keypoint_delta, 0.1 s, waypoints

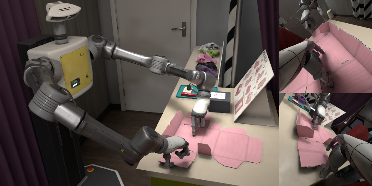R 111 696 870, 22 97 14, 81 -26 53, 33, tips 14 15 123, 17 83 123, 7 47 80, -11 43 71. L 234 716 1128, 1 100 -1, 41 0 91, 72, tips 9 9 133, 17 -111 134, 7 -47 80, -11 -44 71. Base. Camera 1581, -3 41 91, 100 7 0

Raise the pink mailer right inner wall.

R506483513514496510488504493t502510498i499500500m500500501r499500500 L502518502491499486502499515t503482504i501515504m500500499r500500500 B500500500
